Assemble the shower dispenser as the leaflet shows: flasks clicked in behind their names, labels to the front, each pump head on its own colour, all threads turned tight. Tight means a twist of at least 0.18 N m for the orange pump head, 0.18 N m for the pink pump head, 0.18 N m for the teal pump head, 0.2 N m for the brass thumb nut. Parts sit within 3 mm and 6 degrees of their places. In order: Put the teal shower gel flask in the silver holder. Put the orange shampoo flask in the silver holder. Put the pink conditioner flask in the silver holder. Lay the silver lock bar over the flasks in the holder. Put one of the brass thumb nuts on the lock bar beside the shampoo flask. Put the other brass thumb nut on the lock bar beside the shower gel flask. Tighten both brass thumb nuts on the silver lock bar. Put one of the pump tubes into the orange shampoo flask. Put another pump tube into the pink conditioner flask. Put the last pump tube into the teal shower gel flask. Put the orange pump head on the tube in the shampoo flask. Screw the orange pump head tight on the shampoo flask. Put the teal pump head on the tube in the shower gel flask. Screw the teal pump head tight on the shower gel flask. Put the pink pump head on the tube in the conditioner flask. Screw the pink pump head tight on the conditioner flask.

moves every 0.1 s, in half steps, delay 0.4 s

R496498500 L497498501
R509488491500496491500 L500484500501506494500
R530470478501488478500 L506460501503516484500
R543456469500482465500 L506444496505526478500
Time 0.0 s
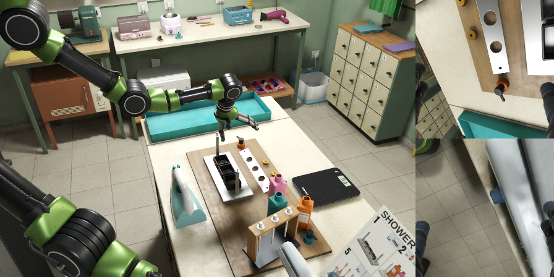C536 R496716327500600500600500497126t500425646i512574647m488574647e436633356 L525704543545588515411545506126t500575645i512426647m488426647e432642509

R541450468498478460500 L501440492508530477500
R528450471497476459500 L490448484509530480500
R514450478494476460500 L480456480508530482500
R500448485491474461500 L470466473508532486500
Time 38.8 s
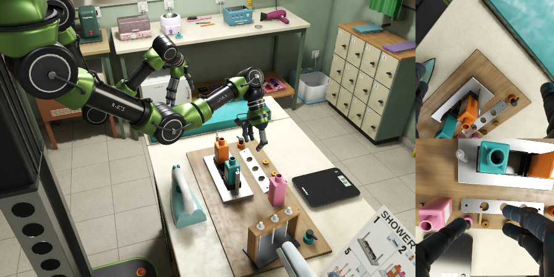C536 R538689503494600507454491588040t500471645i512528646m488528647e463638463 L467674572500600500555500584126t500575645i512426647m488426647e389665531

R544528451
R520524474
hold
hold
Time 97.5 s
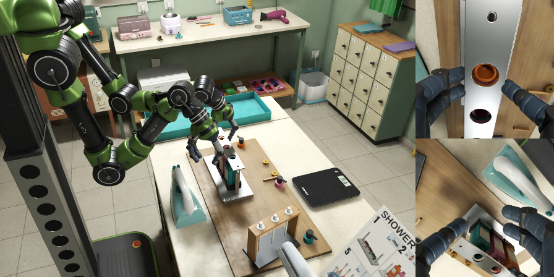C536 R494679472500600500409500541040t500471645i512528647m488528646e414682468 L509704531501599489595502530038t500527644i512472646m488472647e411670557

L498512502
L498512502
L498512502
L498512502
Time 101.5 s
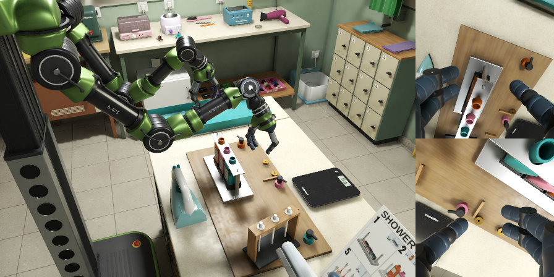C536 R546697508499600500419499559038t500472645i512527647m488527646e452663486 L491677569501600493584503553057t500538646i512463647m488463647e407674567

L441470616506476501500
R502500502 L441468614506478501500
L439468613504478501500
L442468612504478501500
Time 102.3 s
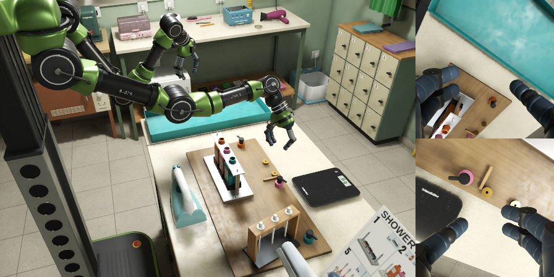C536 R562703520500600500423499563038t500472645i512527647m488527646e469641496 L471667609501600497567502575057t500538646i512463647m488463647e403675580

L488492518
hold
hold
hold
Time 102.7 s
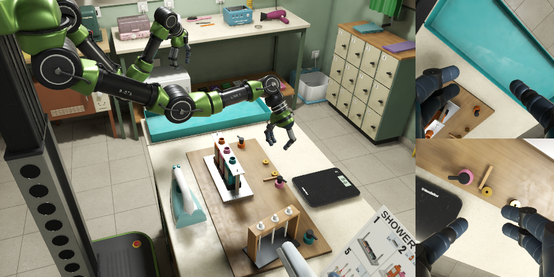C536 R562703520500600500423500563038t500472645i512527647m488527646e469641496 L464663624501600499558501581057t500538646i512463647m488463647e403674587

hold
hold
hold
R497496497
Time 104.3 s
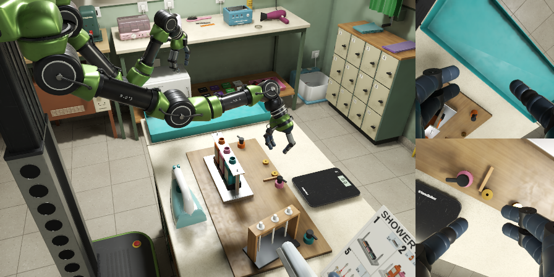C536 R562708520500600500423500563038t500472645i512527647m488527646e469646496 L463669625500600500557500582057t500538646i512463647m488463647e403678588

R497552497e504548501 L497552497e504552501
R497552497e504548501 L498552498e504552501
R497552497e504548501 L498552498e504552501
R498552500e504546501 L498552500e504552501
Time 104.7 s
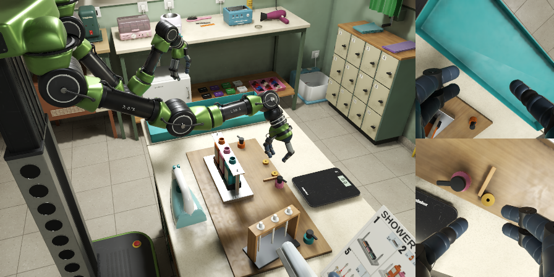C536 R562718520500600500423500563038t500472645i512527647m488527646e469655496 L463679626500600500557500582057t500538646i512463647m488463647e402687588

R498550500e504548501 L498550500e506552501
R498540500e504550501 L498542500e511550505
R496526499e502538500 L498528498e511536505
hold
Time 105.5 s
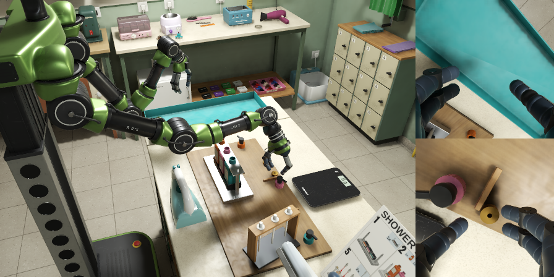C536 R562734520500600500423500563038t500472645i512527647m488527646e469673496 L464695625500600499557500582057t500538646i512463647m488463647e403705588

L498500500
R498500500
R497510503
R496520507
R494530507498502500500
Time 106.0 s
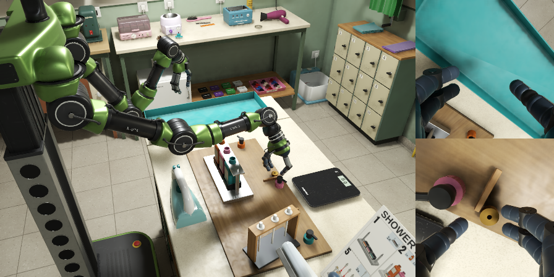C536 R562735520500600500423500563038t500472645i512527647m488527646e469674496 L463695625500600500557500582057t500538646i512463647m488463647e403706588

R495532503
R496522499
R497510497500500498500
hold
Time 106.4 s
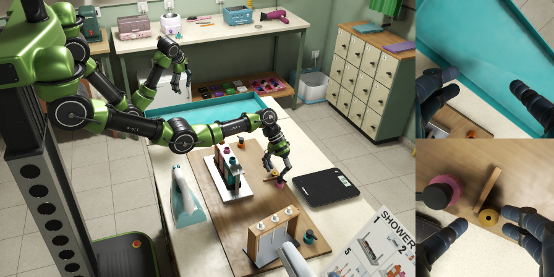C536 R562737521500600500423500563038t500472645i512527647m488527646e469673497 L463695625500600500557500582057t500538646i512463647m488463647e403706588

hold
hold
Rt500503500i500497500m500497500
Rt500505500i500495500m500495500
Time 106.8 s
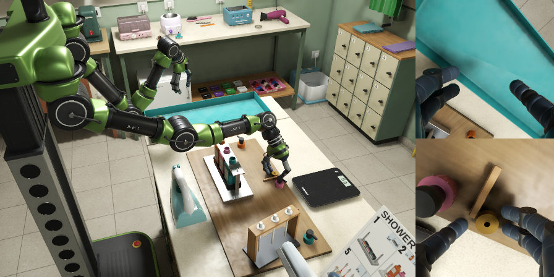C536 R562741521500600500423500564038t500472645i512527647m488527646e470672497 L463695626500600500557500582057t500538646i512463647m488463647e403706588

Rt500505500
Rt500505500i500495500m500495500
Rt500505500i500495500m500496500
Rt500505500i500495500m500496500
Rt500505500i500495500m500496500
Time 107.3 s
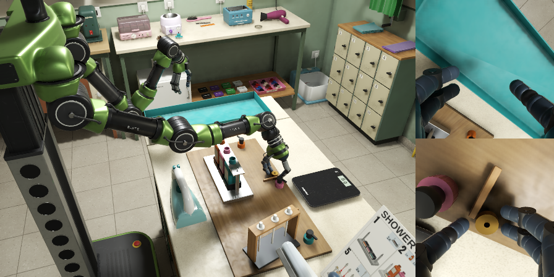C536 R562741521500600500423500564034t500474645i512526647m488525646e470673497 L463695625500600500557500582057t500538646i512463647m488463647e403706588

Rt500505500i500495500m500496500
Rt500500499i500494500m500495500
Rt500503499i500498499m500499499
Rt500507498i500495498m500496499
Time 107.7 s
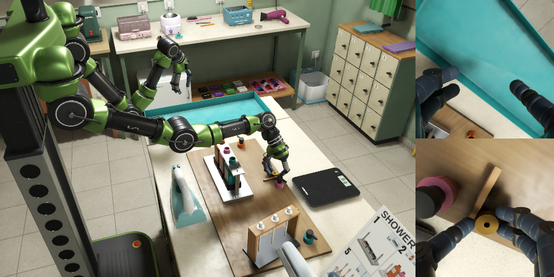C536 R562741521500600500423500564023t500480645i512520647m488520646e470673497 L463695625500600500557500582057t500538646i512463647m488463647e403706588

R498500498t500511496i500493497m500495498
Rm500493497
Ri500492497m500492497
hold
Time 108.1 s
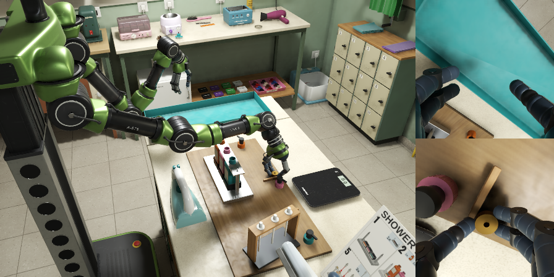C536 R562741521500600500423500564020t500481645i512518647m488517647e470672497 L463695626500600500557500582057t500538646i512463647m488463647e403706588

hold
R496496499 L498496498
R496488499t500507498i500493498m500493498e504484501 L498490498e504490501
R496478499t500505499i500494499m500494499e506472501 L498478500e504478501
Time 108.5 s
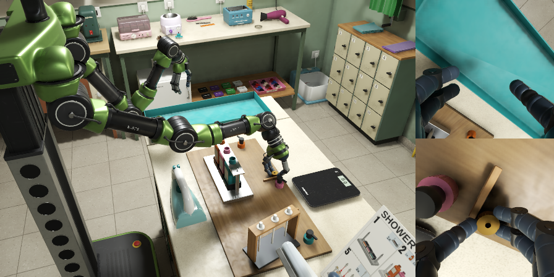C536 R562741521500600500423500564017t500484645i512518647m488518646e470672497 L463695625500600500557500582057t500538646i512463647m488463647e403706588

R498464498e506456501 L498466500e502464500
R497452497t500506498e506448501 L496452499e504454501
R497438497i500495498m500495498e504444501 L497442497e508446502
R497434497e504442501 L498436498e509442504
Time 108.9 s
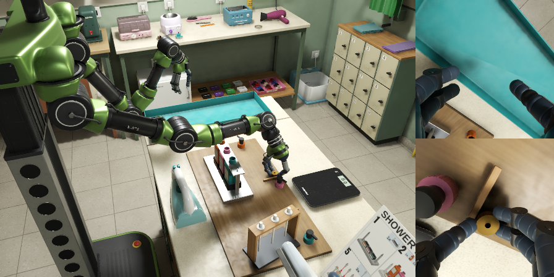C536 R562741521500600500423500564017t500484645i512518646m488518646e470672497 L463695625500600500557500582057t500538646i512463647m488463647e403706588

R497436497e504440501 L498438498e509442504
R497440497e504440501 L498442500e506444501
R496444499e504440501 L498444500e504444501
R496444499e506438501 L498444500e504444501
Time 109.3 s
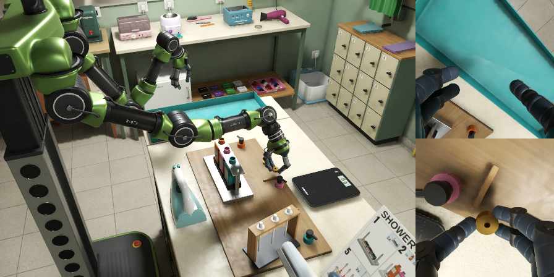C536 R562733521500600500423500564017t500483645i512518647m488517647e470666497 L463688626500600500557500582057t500538646i512463647m488463647e404699588

R496446499e506438501 L498446498e502446500
R497444497e506438501 L497446497e502446500
R497444497e506440501 L497446497e504446501
R497446497e506440501 L498446500e504446501
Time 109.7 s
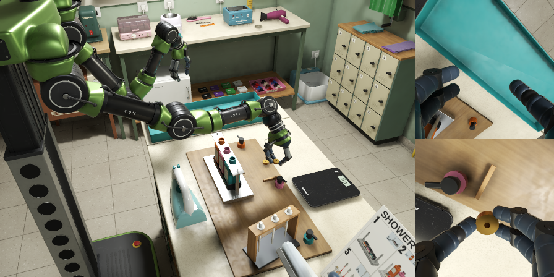C536 R562723521500600500423500564018t500483645i512518647m488518646e469657497 L463678626500600500557500582057t500538646i512463647m488463647e404689589

R497446497e506440501 L498446500e504446501
R497448497e506438501 L498448500e502446500
R497444497e506438501 L498446498e502446500
R496446499e506438501 L498446498e502446500
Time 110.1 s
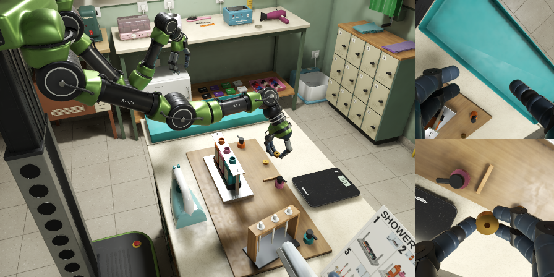C536 R562714521500600500423500564018t500483645i512518647m488518646e469648497 L463669625500600499557500582057t500538646i512463647m488463647e404680589

R496444499e506438501 L497446497e504446501
R496446499e506440501 L496448499e502446500
R497446497e506440501 L496448499e502446500
R497446497e506438501 L498448500e502446500
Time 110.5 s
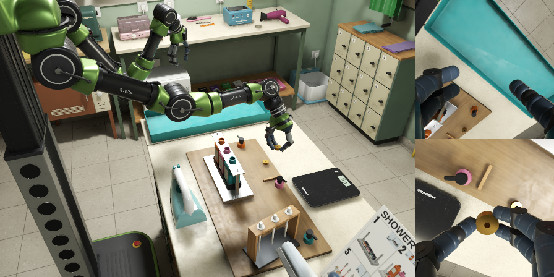C536 R562706521500600500423500564018t500483645i512518647m488518646e469639497 L463660626500600500557500582057t500538646i512463647m488463647e404671589

R497450497e506436501 L498452498e500448498
R497458497e508436502 L498460498e495452497
R497472497e508450502 L498472498e495464497
hold
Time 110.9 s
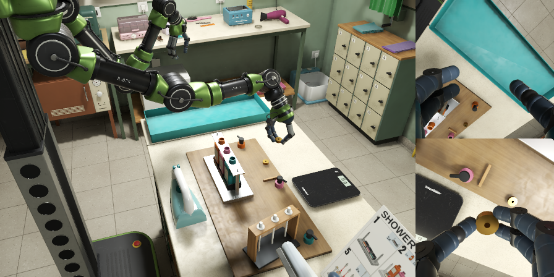C536 R562697521500600500423500564018t500483645i512518647m488518646e469630497 L463651626500600500557500582057t500538646i512463647m488463647e404663589

hold
R496494499
hold
hold
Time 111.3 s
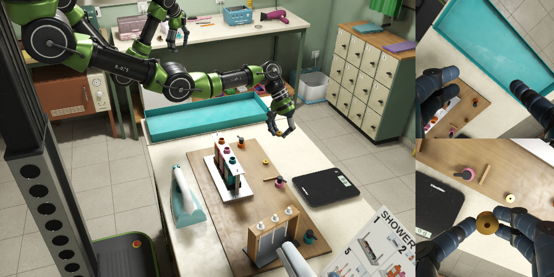C536 R562690521500600500423500564018t500483645i512518647m488518646e470621497 L464644626500600500557500582057t500538646i512463647m488463647e403655588

hold
R474502506500496500500
R451508517500490500500
R421514531500484500500
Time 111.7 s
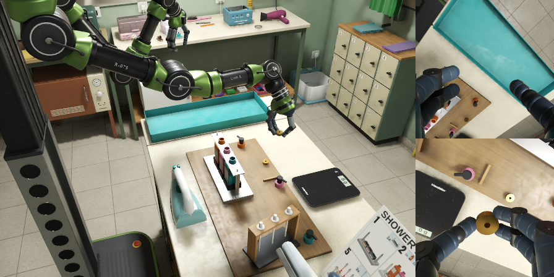C536 R562689521500600500423500564018t500483645i512518647m488518646e470621497 L464644626500600499557500582057t500538646i512463647m488463647e403654588

R400516541500480500500
R388520548500476500500
R384522549502476500500t500508497i500494498m500493497
R384522549502476502500t500509497i500493498
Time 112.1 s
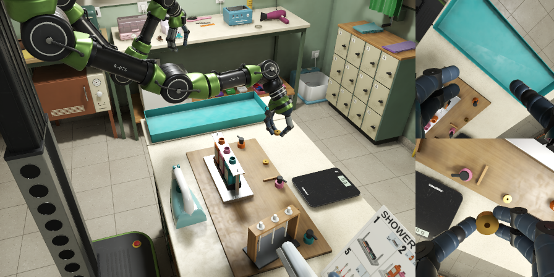C536 R559690523500600500422500562018t500483645i512518647m488518646e466625497 L464643625500600500557500582057t500538646i512463647m488463647e403654588

R382524549500476502500m500492498
R384524549500474502500
R384524549500474502500m500492498
R386522548502476502500m500492497
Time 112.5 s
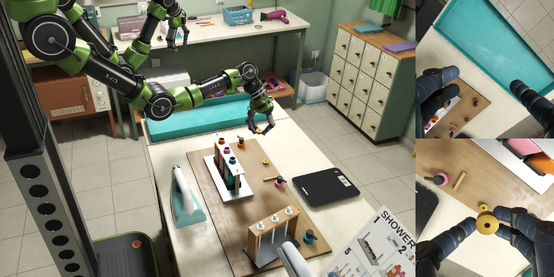C536 R542693530501600500414501552017t500483645i512518647m488517646e451640496 L463643626500600499557500582057t500538646i512463647m488463647e403654588

R389522546502478500500 L497498497
R405518540502480500500
R425514530500484500500
R455508518
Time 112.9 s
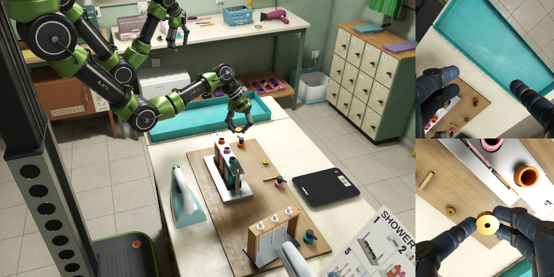C536 R523697539500600500408500539017t500483645i512518647m488517647e437650494 L464643626500600499557500582057t500538646i512463647m488463647e403654588

hold
hold
hold
hold
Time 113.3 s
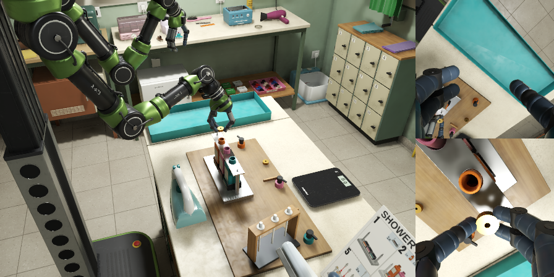C536 R506701547500600500404500527017t500483645i512518647m488517646e426655492 L463643626500600499557500582057t500538646i512463647m488463647e403654588

hold
R498498498500498502500
R499502496
R501506494
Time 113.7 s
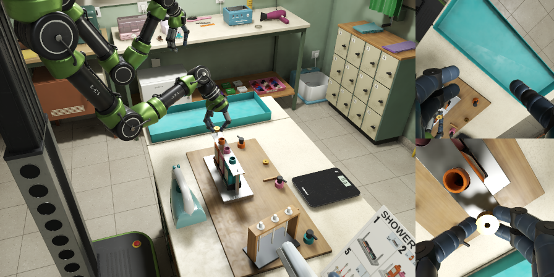C536 R504702548500600500403500526017t500483645i512518647m488517646e425655492 L463644626500600499557500582057t500538646i512463647m488463647e403654588

R501508496
R499508496
R498508498
R498508498
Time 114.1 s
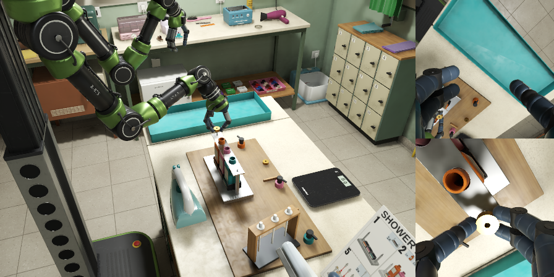C536 R504702548499600500403499525017t500483645i512518647m488517646e425655492 L463643626500600500557500582057t500538646i512463647m488463647e403654588

R498508498
R498506498
R498506498
R498506498
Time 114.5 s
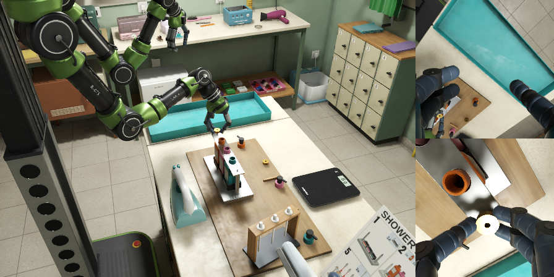C536 R504704547499600500403499525017t500483645i512518647m488517646e425655492 L463643626500600499557500582057t500538646i512463647m488463647e403654588

hold
hold
hold
hold
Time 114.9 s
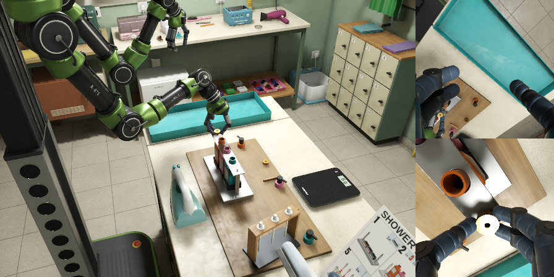C536 R504705548499600500403499525017t500483645i512518647m488517646e425655492 L463643626500600499557500582057t500538646i512463647m488463647e403654588

hold
R499500496
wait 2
Rt500504499i500496499m500496499
Rt500499500i500499500m500499500
R499500496t500498500i500502500m500501500
Rt500497500i500503500m500503500
Rt500497500i500504500m500504500
Rt500492500i500508500m500508500
Rt500492500i500506500m500509500
Rm500505500
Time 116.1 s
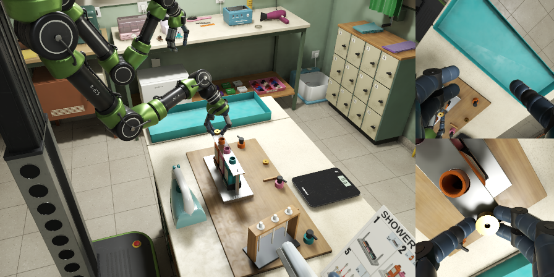C536 R504706547499600500403499525020t500482645i512519647m488519647e425655492 L463643626500600499557500582057t500538646i512463647m488463647e403654588

Rm500501500
hold
R498484498
R500456498
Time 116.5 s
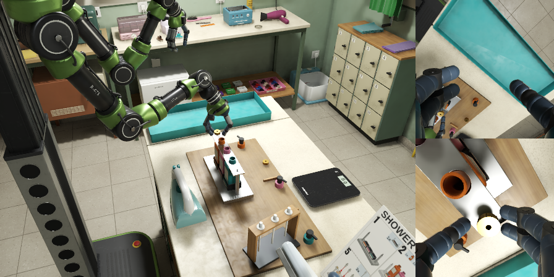C536 R504706547499600500403499525035t500474645i512526647m488527647e425655492 L463643625500600500557500582057t500538646i512463647m488463647e403654588

R520432494500498500500
R551420491
R588434485500496500500
R615464483500494500500
R630492479500492500500
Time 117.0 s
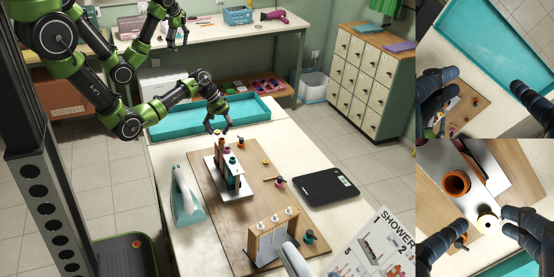C536 R504703547499600500403499525037t500472645i512527647m488527647e425655492 L463643626500600499557500582057t500538646i512463647m488463647e403654588

R638506478500492498500
R639510476
R638512478502494498500
R626512480502494498500
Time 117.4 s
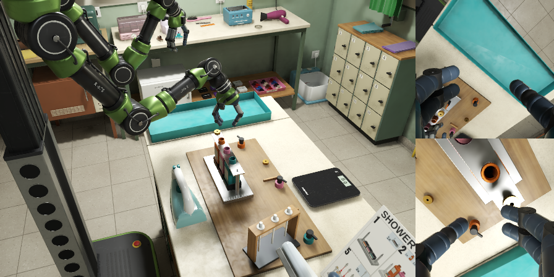C536 R516693546499600500403499523037t500472645i512527647m488527647e434651495 L463643626500600500557500582057t500538646i512463647m488463647e403654588

R604508483503494497500
R571506486501496496500
R537502492
hold
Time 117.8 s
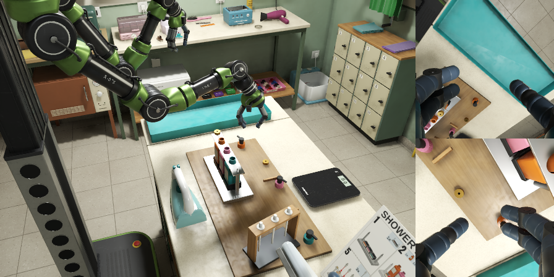C536 R540695542499600500402499519037t500472645i512527647m488527647e450640499 L464643626500600500557500582057t500538646i512463647m488463647e403654588

hold
hold
hold
R498498498
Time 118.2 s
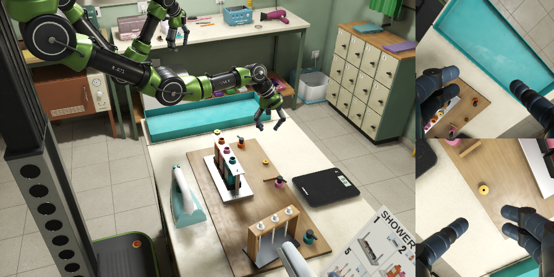C536 R555696540499600500401499516037t500472645i512527647m488527647e462627501 L464643626500600500557500582057t500538646i512463647m488463647e403654588

hold
R498500498 L498502498
R497510497e506506501 L498510498e504510501
R497524497e506520501 L497524497e504524501
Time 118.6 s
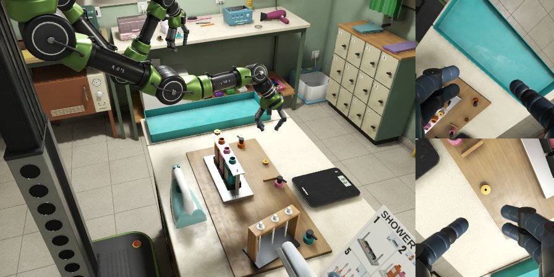C536 R555696540500600500401500516037t500472645i512527647m488527647e463627501 L463643625500600500557500582057t500538646i512463647m488463647e403654588

R495540497e504536501 L498538498e506540501
R497552497e506540501 L498552500e500550500
R497562497e507542504 L498562500e497554497
R498558498e507542504 L498560500e497554497
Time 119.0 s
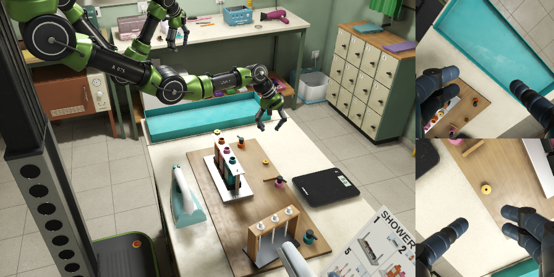C536 R556697540500600500401500516037t500472645i512527647m488527647e463627501 L463644625500600500557500582057t500538646i512463647m488463647e403654588

R496554499e506544501 L498554498e500552500
R496548499e506544501 L497550497e504550501
R497550497e506544501 L497550497e502550500
R497548497e506544501 L497548497e504550501
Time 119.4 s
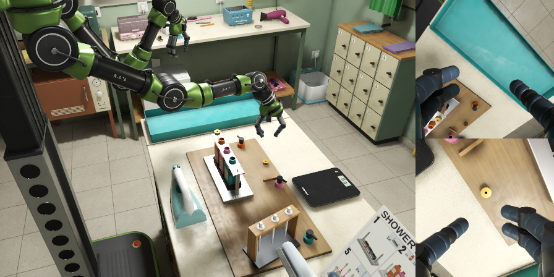C536 R555705540500600500401500516037t500472645i512527647m488527647e463634501 L463652626500600500557500582057t500538646i512463647m488463647e402662588

R498548498e506544501 L498548498e506550501
R498550498e506546501 L498552498e504552501
R498552498e506546501 L498554498e504552501
R497552497e506548501 L498554498e504552501
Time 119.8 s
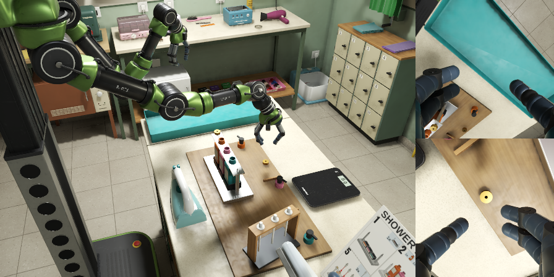C536 R555715540500600500401500516037t500472645i512527647m488527647e463643501 L463662626500600499557500582057t500538646i512463647m488463647e402671587

R497550497e504548501 L498550498e504552501
R496550499e504548501 L498550498e504550501
R496544499e504548501 L498544500e507550504
R496534499e502546500 L498534500e513544505
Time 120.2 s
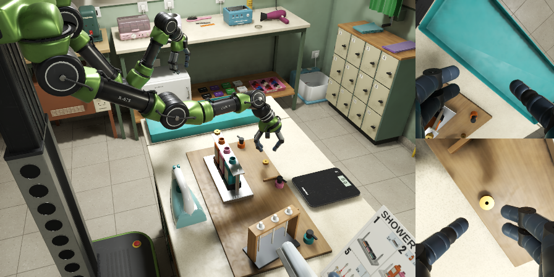C536 R555724540500600500401500516037t500472645i512527647m488527647e463652501 L463671625500600500557500582057t500538646i512463647m488463647e402680587

R497518497e502530500 L498520500e511528505
hold
hold
L497500497
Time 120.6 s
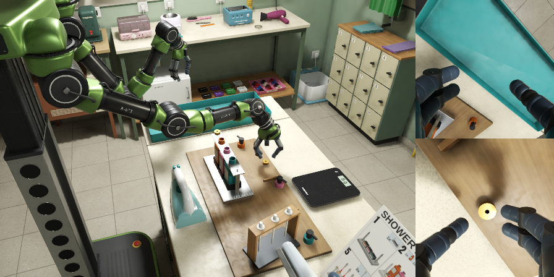C536 R555732540500600500401500516037t500472645i512527647m488527647e463661501 L463680625500600500557500582057t500538646i512463647m488463647e402689588

hold
R498500498
hold
R498504500
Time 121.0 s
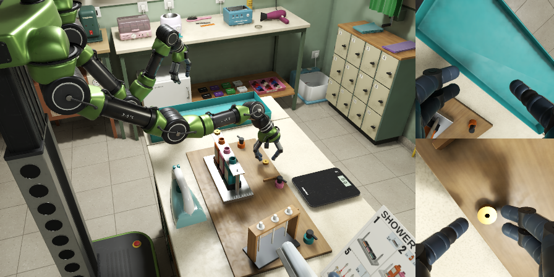C536 R555735540500600500401500516037t500472645i512527647m488527647e463666501 L464682626500600500557500582057t500538646i512463647m488463647e403693588

R496514499
R496524499
R496530499
R496528499
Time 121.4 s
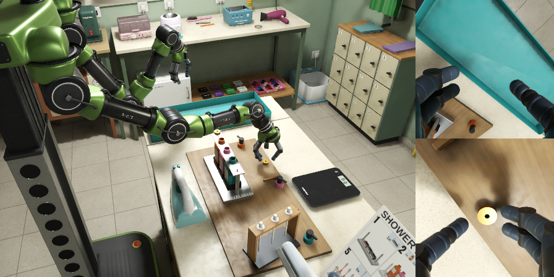C536 R555735540500600500401500516037t500472645i512527647m488527647e463666501 L463682626500600500557500582057t500538646i512463647m488463647e403693588

R496518499
hold
hold
hold
